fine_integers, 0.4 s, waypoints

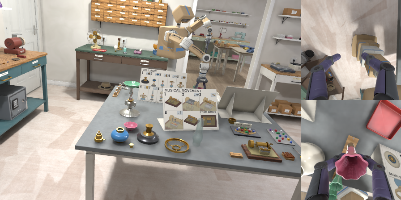R 426 -448 131, 0 0 -100, -77 -64 0, 22, tips 0 -19 145, 0 20 146. L 299 286 392, 0 1 -100, 9 -100 -1, 52, tips 0 35 145, 0 -34 146. Base. Camera 733 -2437 766, -33 87 -36, 91 39 10
42556,-44767,13062,-28432,13260,-15,2184,0,-1859,14501,0,1985,14590,29949,28646,39221,-31315,-1430,-13,5163,0,3456,14543,0,-3367,14630,0,0,0

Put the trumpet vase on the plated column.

42654,-37756,21689,-30737,6328,67,716,0,648,13295,0,-1738,12543,29940,28662,39224,-31327,-1430,-8,5132,0,3473,14545,0,-3437,14617,-1,-2,1
